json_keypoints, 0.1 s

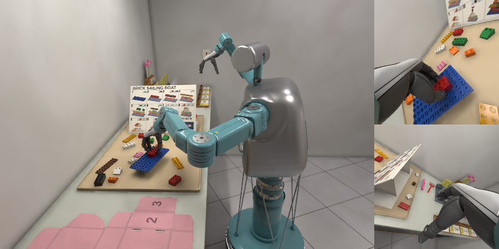R 434 -351 324, 0 0 -100, 99 -14 0, 96, tips 15 -12 123, 21 106 124, 4 106 125. L 539 290 76, 0 0 -100, -99 11 0, 26, tips 15 -27 124, 21 -67 125, 3 -68 126. Base. Camera 40 1136 617, 33 -86 -40, -94 -34 -5
{"right": {"points": [433.3, -351.0, 443.8, 376.1, -342.6, 323.7, 491.0, -358.7, 323.9], "thumb": [15.0, -12.0, 123.1], "index": [21.2, 105.6, 124.3], "middle": [4.0, 106.3, 125.3]}, "left": {"points": [538.8, 289.6, 196.5, 516.1, 292.0, 76.5, 561.6, 287.1, 76.5], "thumb": [14.9, -26.9, 124.0], "index": [20.8, -67.4, 125.2], "middle": [3.5, -67.8, 125.6]}, "base": [0.0, 0.0, 0.000]}

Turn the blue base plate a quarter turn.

{"right": {"points": [433.2, -351.0, 443.6, 376.0, -342.6, 323.5, 490.9, -358.7, 323.8]}, "left": {"points": [545.4, 274.4, 196.4, 530.5, 273.3, 76.4, 561.2, 275.0, 76.5], "thumb": [17.1, -51.4, 115.5], "index": [20.3, -50.6, 120.1], "middle": [3.9, -58.1, 122.3]}}
